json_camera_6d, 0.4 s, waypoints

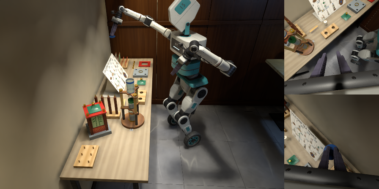R -303 -605 2008, -39 89 25, -58 -44 69, 14. L 236 -163 1463, -37 56 75, 62 -45 64, 36. Base. Camera 1060, -3 -83 -56
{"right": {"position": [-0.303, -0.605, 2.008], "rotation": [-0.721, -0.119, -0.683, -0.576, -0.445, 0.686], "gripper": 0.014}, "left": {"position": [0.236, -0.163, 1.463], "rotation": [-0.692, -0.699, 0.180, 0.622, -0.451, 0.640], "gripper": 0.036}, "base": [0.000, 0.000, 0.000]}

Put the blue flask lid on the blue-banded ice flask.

{"right": {"position": [-0.304, -0.604, 2.006], "rotation": [-0.721, -0.119, -0.682, -0.574, -0.448, 0.685], "gripper": 0.000}, "left": {"position": [0.237, -0.162, 1.462], "rotation": [-0.689, -0.701, 0.185, 0.628, -0.449, 0.636], "gripper": 0.036}, "base": [-0.001, 0.000, 0.132]}
